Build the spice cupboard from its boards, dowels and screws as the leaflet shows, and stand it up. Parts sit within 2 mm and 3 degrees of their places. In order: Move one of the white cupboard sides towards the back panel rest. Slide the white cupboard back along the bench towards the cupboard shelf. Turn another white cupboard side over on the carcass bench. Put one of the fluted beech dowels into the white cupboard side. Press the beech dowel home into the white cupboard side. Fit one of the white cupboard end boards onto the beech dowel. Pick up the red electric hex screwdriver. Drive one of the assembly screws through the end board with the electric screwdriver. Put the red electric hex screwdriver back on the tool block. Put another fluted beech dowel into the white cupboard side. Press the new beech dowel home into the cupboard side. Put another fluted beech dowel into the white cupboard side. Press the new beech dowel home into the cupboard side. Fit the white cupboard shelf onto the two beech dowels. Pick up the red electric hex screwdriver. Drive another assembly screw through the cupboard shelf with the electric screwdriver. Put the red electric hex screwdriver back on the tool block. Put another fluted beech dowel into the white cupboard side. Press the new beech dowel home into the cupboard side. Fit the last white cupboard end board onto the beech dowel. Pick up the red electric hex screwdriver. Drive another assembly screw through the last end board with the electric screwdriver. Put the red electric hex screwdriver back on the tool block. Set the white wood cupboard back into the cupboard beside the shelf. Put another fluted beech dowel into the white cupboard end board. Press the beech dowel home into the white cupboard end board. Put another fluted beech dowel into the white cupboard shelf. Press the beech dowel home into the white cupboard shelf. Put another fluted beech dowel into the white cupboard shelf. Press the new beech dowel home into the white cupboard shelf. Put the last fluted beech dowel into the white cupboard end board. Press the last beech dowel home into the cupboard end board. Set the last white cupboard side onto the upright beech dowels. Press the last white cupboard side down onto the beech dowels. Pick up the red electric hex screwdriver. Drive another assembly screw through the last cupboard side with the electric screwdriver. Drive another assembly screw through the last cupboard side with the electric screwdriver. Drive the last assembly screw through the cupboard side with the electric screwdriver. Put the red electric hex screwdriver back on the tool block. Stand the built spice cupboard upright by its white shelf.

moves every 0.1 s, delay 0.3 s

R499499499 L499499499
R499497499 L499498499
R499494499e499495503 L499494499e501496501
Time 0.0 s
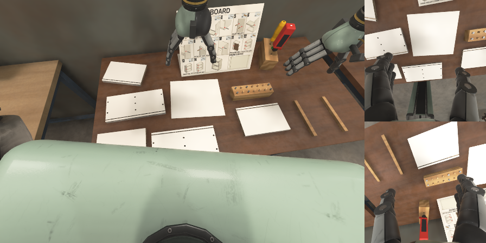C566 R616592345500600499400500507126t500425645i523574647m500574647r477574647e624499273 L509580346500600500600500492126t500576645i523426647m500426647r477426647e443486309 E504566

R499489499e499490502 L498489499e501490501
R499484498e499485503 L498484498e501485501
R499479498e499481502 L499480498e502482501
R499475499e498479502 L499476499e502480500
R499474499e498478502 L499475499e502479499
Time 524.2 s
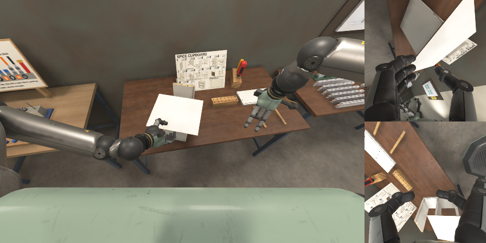C557 R588623349508597524457525413040t500470629i523601630m500528630r477603629e634535284 L484638332542562567464444574040t500530645i523472646m500472646r477472646e379564299 E500557

L485512497523508505500e497534477
L481515496528508507500e493538466
L479516495530507509500e494538460
L479516495530506510500e497533462
L480516495530504510500e502531466
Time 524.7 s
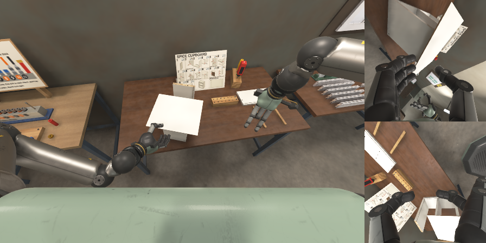C558 R588623349508597524457525413040t500470629i523601630m500528630r477603629e634535284 L477643331547542578478420556040t500530645i523472646m500472646r477472646e377580289 E500557

L482514496527502509500e505528471
L487510497520501507500e506521478
L492507498513500504500e505514486
L496503498506500502500e503507494
hold
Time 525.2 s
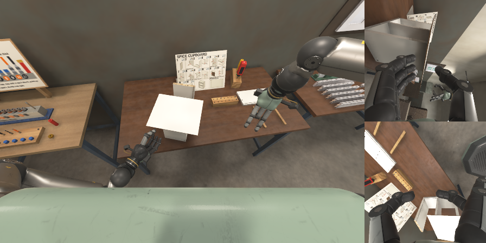C557 R588623349508597524457525413040t500470629i523601630m500528630r477603629e634535285 L466651330548506587498400509040t500530645i523472646m500472646r477472646e376598269 E500557

hold
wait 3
L501500500
hold
hold
hold
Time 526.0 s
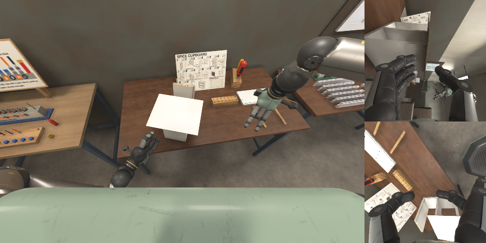C557 R588623349508597524457525413040t500470629i523601630m500528630r477603629e634535285 L464652330548501588500400500040t500530645i523472646m500472646r477472646e377602266 E500557

L504499505e501502498
L508498511e503505498
L510497514501500499500e505505503
L511497516
L511497516
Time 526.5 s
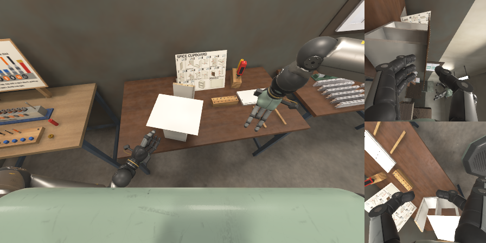C557 R588623349508597524457525413040t500470629i523601630m500528630r477603629e634535285 L466652332548501588500400500040t500530645i523472646m500472647r477472646e377602265 E500557

L510498516
L509499516
L509500516
L508499514
L507499511
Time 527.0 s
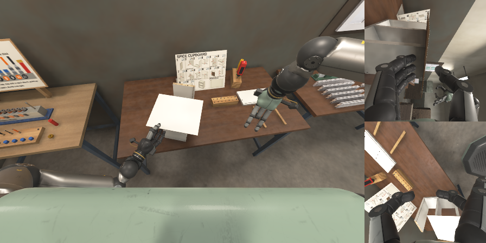C557 R588623349508597524457525413040t500470629i523601630m500528630r477603629e634535285 L472651341548499588499400500040t500530645i523472646m500472646r477472646e381604268 E500557

L503499506
hold
hold
hold
hold
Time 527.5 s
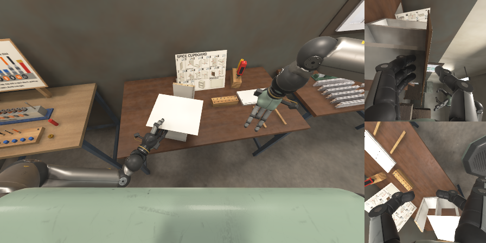C557 R588623349508597524457525413040t500470629i523601630m500528630r477603629e634535284 L475651347548500588500400500040t500530645i523472646m500472646r477472646e384606272 E500557

L500500499t500499500i500501500m500502500r500501500
Lt500495500i500505500m500505500r500504500
hold
Lt500495500i500505500m500505500r500504500
Lt500495500i500505500m500505500r500504500
Lt500495500i500504500m500505500r500504500
Li500504500m500505500r500504500
Lt500496500i500504500m500505500r500504500
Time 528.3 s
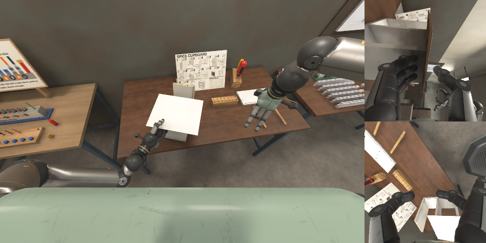C557 R588623349508597524457525413040t500470629i523601630m500528630r477603629e634535284 L475651347548500588500400500032t500526645i523477646m500477646r477476646e384606272 E500557

Lt500496500i500504500m500505500r500504500
Lt500496500i500504500m500505500r500504500
Lt500496500i500505500m500505500r500504500
Lt500496500m500505500r500504500
Lt500496500i500505500m500505500r500504500
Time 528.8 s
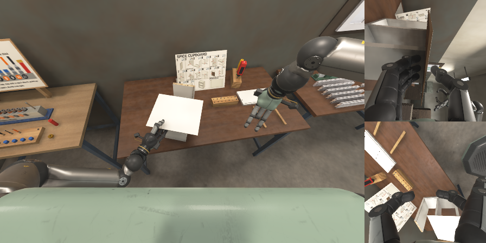C557 R588623349508597524457525413040t500470629i523601630m500528630r477603629e634535284 L475651347548500588500400500019t500520645i523482646m500484647r477482646e384606272 E500557

Lt500496500i500505500m500505500r500504500
Lt500496500i500505500m500505500r500504500
Lt500496500i500505500m500505500r500504500
Lt500496500i500505500m500500499r500504500
Lt500496500i500505500m500499499r500504500
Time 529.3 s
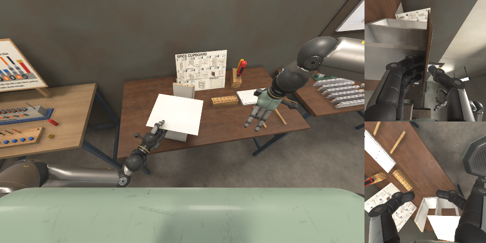C557 R588623349508597524457525413040t500470629i523601630m500528630r477603629e634535284 L475651347548500588500400500007t500515645i523489646m500490647r477487646e384606272 E500557

Lt500496500i500501500r500505500
Lt500499500i500501499r500502500
Lt500486493i500509496m500508497r500507497
Lt500472482i500518491m500516493r500515492
Lt500463472i500524487m500522489r500521488
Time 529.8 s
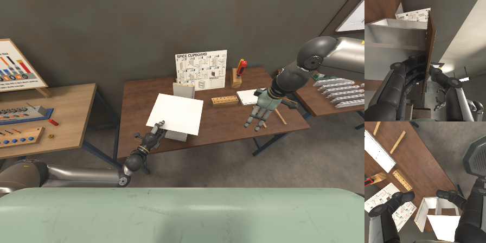C557 R588623349508597524457525413040t500470629i523601630m500528630r477603629e634535284 L475651347548500588500400500002t500511645i523493647m500491646r477492647e384606272 E500557

Lt500465473
R498501502501499504500 L500493500497500501500
R496503507502497512500 L500482501492500502500
R495505513503494520500 L500471503487500503500
R493507518504492527500 L501464505483500503500
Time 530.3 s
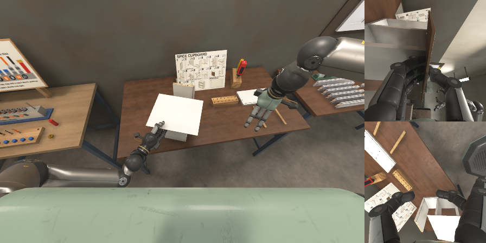C557 R588623349507597524458525413040t500470629i523601630m500528630r477603629e634535284 L475651347548501588500400501000t500508644i523494646m500494645r477494646e384606272 E500557

R492509522505491531500 L502460507480500503500e476455510
R491509524506490532500 L503459510480501504500
R492509522506491530500 L502462512482501504500
R493508519505492526500 L502469512484500503500e490457516
R492507516505493524500 L501472512486500502500e497456522
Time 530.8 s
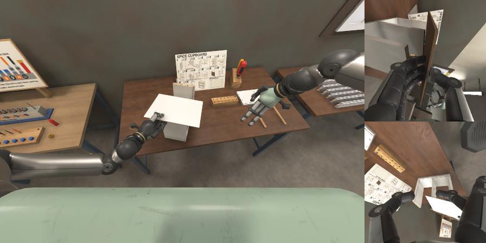C557 R582628359462588527460511409040t500470629i523601630m500528630r477603629e640543274 L476635350548529583506405530000t500508643i523495646m500494645r477493646e373590275 E500557

R492507515505494523500 L501473514486500502500e504453528
R492507515504494523500 L502473516485500503500e511454533
R493508516504494523500 L502473518485500503500e518456533
R494507513504495519500 L503472522482500504500
R494505509503496514500 L504470526480500504500
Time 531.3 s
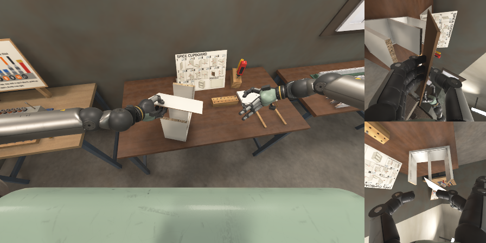C557 R578631369423559525470502405040t500470629i523601630m500528630r477603629e640552277 L478619357546554571511418555000t500508643i523495646m500494645r477493646e369565284 E500557

R496503504502498509500 L505468529479500504500
L506470530479500504500
R499498498501500501500 L507471532479500504500t500466474r500521488
R499498498 L507472533479500504500
L507475533480500504500e555470529
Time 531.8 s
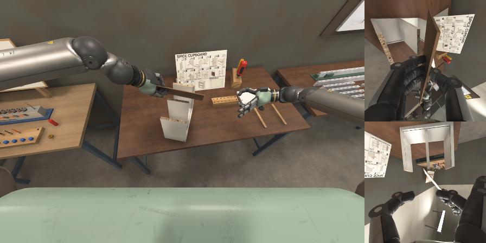C558 R575634374409535521477499403040t500470629i523601630m500528630r477603629e633564285 L479605370541578548517442580000t500508643i523495646m500494645r477493646e380544301 E500557

L507479531482500504500e561467524
L507481528484498504500e566468519
L507483523486494503500e568474514
L508484518488491503500e570482510
L509488507492486503500e549488504
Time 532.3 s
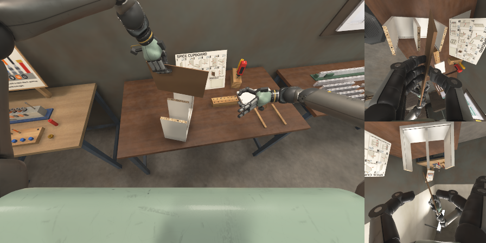C558 R574634374409535521477500403040t500470629i523601630m500528630r477603629e633564285 L483593387534593515520477595000t500508643i523495646m500494645r477493646e407527317 E500557

L511493497495480502500e523491500
L510498489497477502500e504494498
L509500486498477502500e499496498
L510501486499477501500e498499499
L512500487500477500500
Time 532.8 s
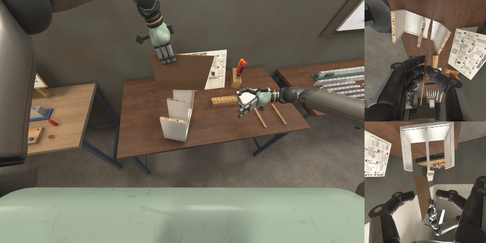C558 R574634374409535521477500403040t500470629i523601630m500528630r477603629e632564285 L489587392527596506495496600000t500508643i523495646m500494645r477493646e433517320 E500557

L513500487500477500500e502497500
L512500486499477500500e505495499
L512500485500477500500e506499501
L512500486500477499500e507498500
L511500486500476499500e509495499
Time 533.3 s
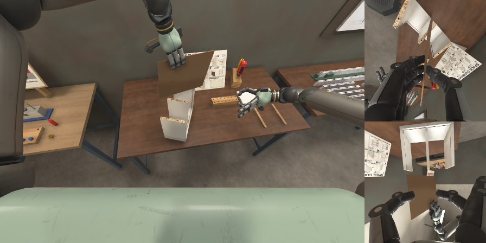C558 R574634374409535521477500403040t500470629i523601630m500528630r477603629e633564285 L496588385520597514453497588000t500508643i523495646m500494645r477493646e431515319 E500557

L511499487501477499500t500466476m500521489r500522488e508497499
L512499486502477498500e510497500
L512500486502477498500e512494498
L511500486502477498500e514495499
L511500487502478497500e516495499
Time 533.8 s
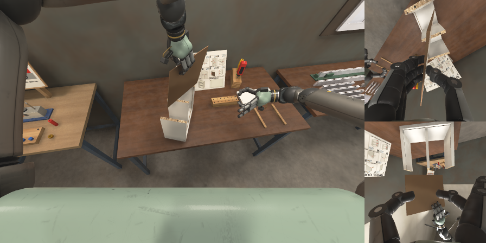C558 R574634374409535521477500403040t500470629i523601630m500528630r477603629e633564285 L503589379513597522420498560000t500508643i523495646m500494645r477493646e433513318 E500557

L509499489502482497500e514493497
L506499491502486498500e512496498
L502499494501492499500e508500500
hold
hold
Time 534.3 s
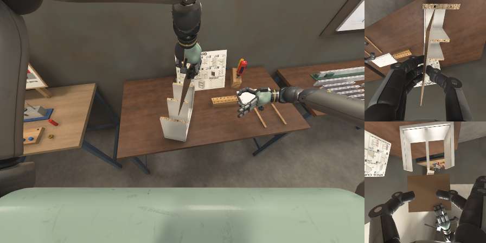C558 R574634374409535521477500403040t500470629i523601630m500528630r477603629e633564285 L509589373507595529403500523000t500508643i523495646m500494645r477493646e439508317 E500557

hold
hold
hold
L498498497
R499498498
hold
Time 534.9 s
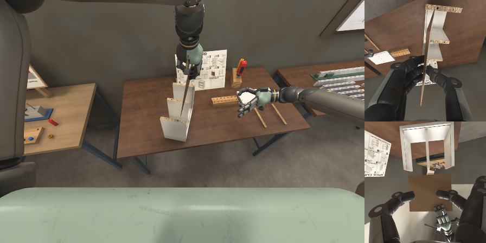C558 R574634374409535521477500403040t500470629i523601630m500528630r477603629e633564285 L509589373506595529402500521000t500508643i523495646m500494645r477493646e440508317 E500557

hold
L499500498
R499499498 L499503499500500498500
L499507499499500496500
L499510499499501495500
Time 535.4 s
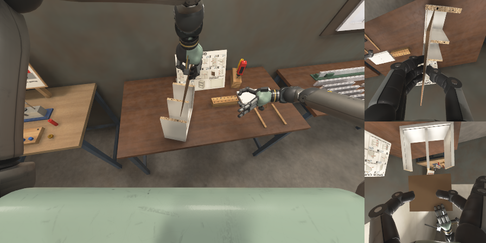C558 R574633374409535521477500403040t500470629i523601630m500528630r477603629e633564285 L509589372506595529402500521000t500508643i523495646m500494645r477493646e440508317 E500557

L499511499499501495500
L498509499499500495500
L499509498499500495500
hold
hold
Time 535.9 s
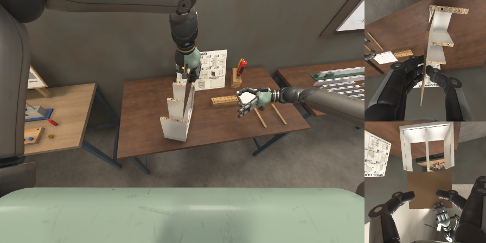C558 R574634374409535521477500403040t500470629i523601630m500528630r477603629e633564285 L510594373513595527403508521000t500508643i523495646m500494645r477493646e435512318 E500557

Lt500467477r500523487
L499499499
hold
L499501499
L500501498500501500500
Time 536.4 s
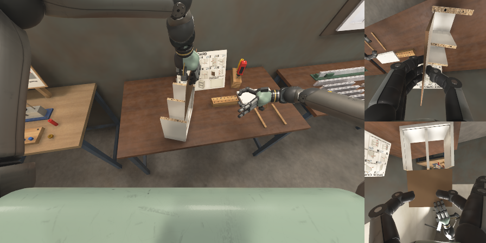C558 R574634374409535521477500403040t500470629i523601630m500528630r477603629e633564285 L510596372517595526403511521000t500508643i523495646m500494645r477493646e432514319 E500557

L500501498
hold
hold
hold
L499499498
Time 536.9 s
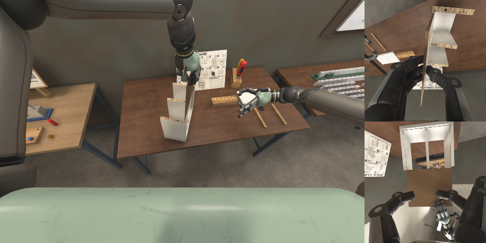C558 R574634374409535521477500403040t500470629i523601630m500528630r477603629e633564285 L510597373517595526403511522000t500508643i523495646m500494645r477493646e433515319 E500557

L499500499
L499502499
L498502498
hold
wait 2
L499499500
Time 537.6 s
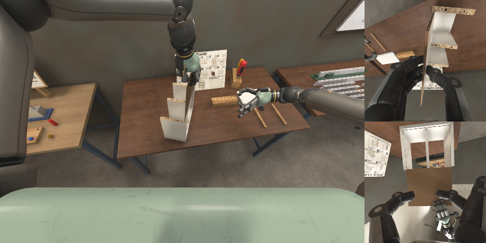C558 R574634374409535521477500403040t500470629i523601630m500528630r477603629e633564285 L510599373517595526403511522000t500508643i523495646m500494645r477493646e433516320 E500557

L500500501
hold
hold
hold
L498500498
L498501499
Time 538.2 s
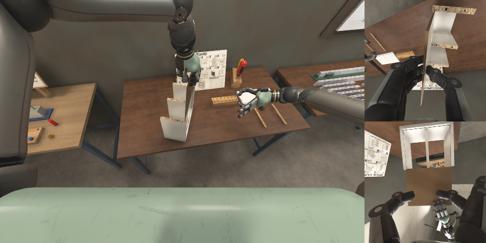C558 R574634374409535521477500403040t500470629i523601630m500528630r477603629e633564285 L511599373517595526403511522000t500508643i523495646m500494645r477493646e434516320 E500557

L499501499
L499501498
L499501498
hold
hold
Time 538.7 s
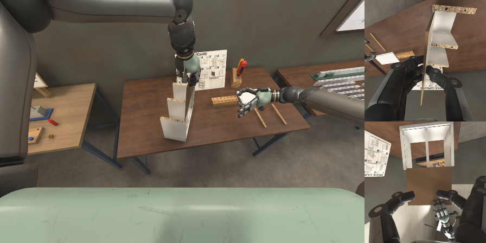C558 R574634374409535521477500403040t500470629i523601630m500528630r477603629e633564285 L511600373517595526403511522000t500508643i523495646m500494645r477493646e434516320 E500557

L498498498
L498496498
L499496499
hold
Lt500468478m500522488r500524486
hold
